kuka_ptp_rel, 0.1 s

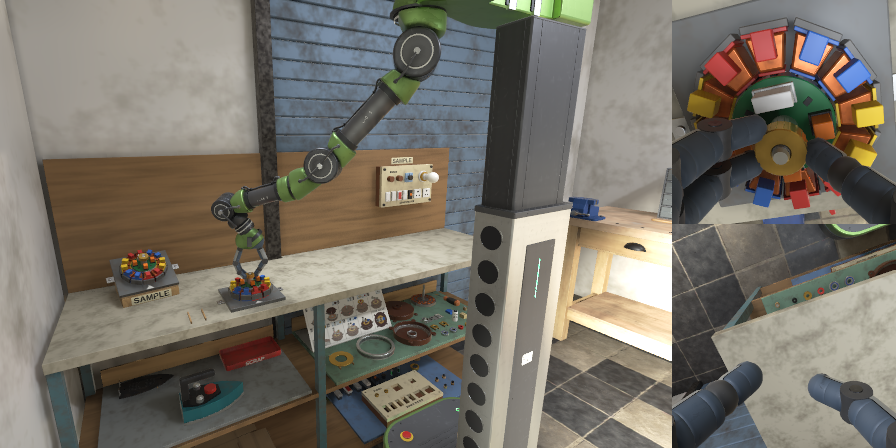R joints 43 -7 138 -35 -106 -137, 268 -477 319, 0 0 -100, 24 97 0, 66, tips 0 -21 146, 12 104 128, -12 21 147. L joints 50 36 38 14 -108 22, 430 602 84, 2 4 -100, -31 -95 -5, 21, tips 0 20 145, 12 -18 146, -12 -19 147. Torso joints 801. Base. Camera -700 905 519, 85 -48 -23, -49 -87 -1

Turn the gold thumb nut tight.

R: GRIP(65.8)
L: PTP_REL {A1 -0.80, A2 0.25, A3 -0.51, A4 -5.58, A5 0.17, A6 -8.93}
L: GRIP(6.0)
